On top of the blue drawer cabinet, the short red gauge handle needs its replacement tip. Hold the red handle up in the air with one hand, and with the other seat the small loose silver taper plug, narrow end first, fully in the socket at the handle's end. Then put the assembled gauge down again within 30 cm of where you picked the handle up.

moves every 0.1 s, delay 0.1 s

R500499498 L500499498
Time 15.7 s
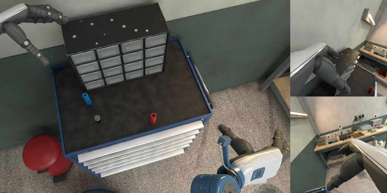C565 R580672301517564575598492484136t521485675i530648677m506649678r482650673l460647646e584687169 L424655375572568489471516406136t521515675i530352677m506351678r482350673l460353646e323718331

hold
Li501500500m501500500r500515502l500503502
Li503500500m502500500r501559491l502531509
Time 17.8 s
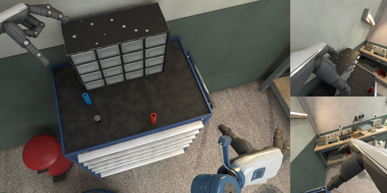C565 R580671300517564575598492484136t521484675i533648677m509649678r486556597l470555586e584686169 L425655375572568489471516406136t521516675i533352677m509351678r486443594l470444585e323718331

R499479498l500500499e500481501 L499479498e500480501
R499475498r500501498e500479503 L500474498e499475504
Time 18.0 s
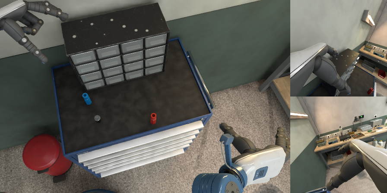C565 R580667301517564575598492484136t521484675i533648677m509649678r486557596l470555585e584683169 L424651375572568489471516406136t521516675i533352677m509351678r486443594l470444585e323715331

R500475498e500479503 L500474498e499474503
R500476499r500500499e500479502 L500476498e499476502
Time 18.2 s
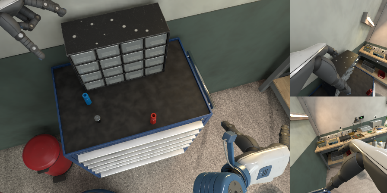C565 R580662300517564575598492484136t521484675i533648677m509649678r486557595l470555585e584679169 L424645375572568489471516406136t521516675i533352677m509351678r486443594l470444585e323709332

R500479499e500480501 L500478498e500479501
R500479498e500481501 L500478498e500479501
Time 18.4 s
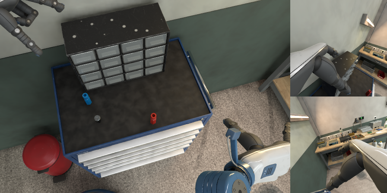C565 R580658300517564575598492484136t521484675i533648677m509649678r486557594l470555585e584674169 L424642375572568489471516406136t521516675i533352677m509351678r486443594l470444585e323704332

R500479498e500481500 L500479498e500480500
R500479498e500481500 L500479498e500480500
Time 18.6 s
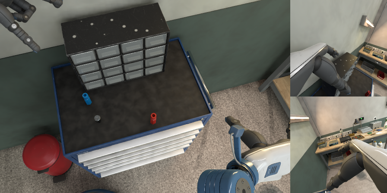C565 R580652301517564575598492484136t521484675i533648677m509649678r486557594l470555585e584669169 L424636375572568489471516406136t521516675i533352677m509351678r486443594l470444585e323700332

R500479498e500481501 L500478498e500479501
R500480498e500481501 L500479498e500480500
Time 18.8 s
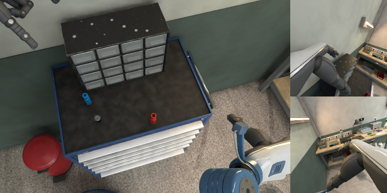C565 R580648301517564575598492484136t521484675i533648677m509649678r486557594l470555585e584665169 L424631375572568489471516406136t521516675i533352677m509351678r486443594l470444585e323695332

R500480498e500481501 L500479498e500480500
R500480498e500481500 L499479498e500480500
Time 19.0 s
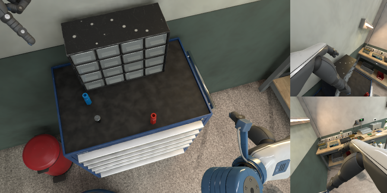C565 R580645301517564575598492484136t521484675i533648677m509649678r486557594l470555585e584660169 L425628375572568489471516406136t521516675i533352677m509351678r486443594l470444585e323691332

R499481498e499481500 L499481497e500481499
R499485498e499484499 L500486497e501486496
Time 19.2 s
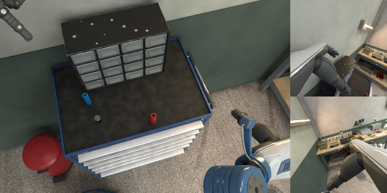C565 R580639301517564575598492484136t521484675i533648677m509649678r486557594l470555585e584656169 L424623375572568489471516406136t521516675i533352677m509351678r486443594l470444585e323687332

R500492498e499491499 L500492498e501492497
hold
